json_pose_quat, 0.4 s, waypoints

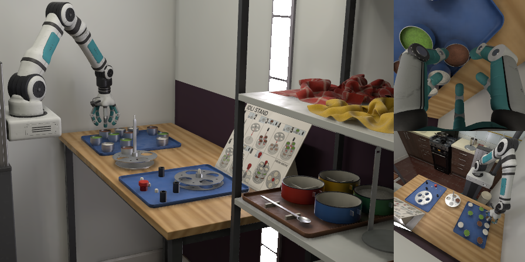R 485 333 85, 3 9 -100, 28 96 10, 67, tips 0 -42 147, 40 -13 146, 24 33 146, -24 34 147, -40 -13 146. Base. Camera -348 -2233 707, 45 86 -24, 89 -46 2
{"arm": {"position": [0.485, 0.333, 0.085], "rotation": [0.008, 0.140, 0.989, 0.048], "gripper": 0.067, "thumb": [0.000, -0.042, 0.147], "index": [0.040, -0.013, 0.146], "middle": [0.024, 0.033, 0.146], "ring": [-0.024, 0.034, 0.147], "little": [-0.040, -0.013, 0.146]}, "base": [0.000, 0.000, 0.000]}

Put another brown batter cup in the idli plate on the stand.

{"arm": {"position": [0.480, 0.324, 0.057], "rotation": [0.008, 0.140, 0.989, 0.049]}}
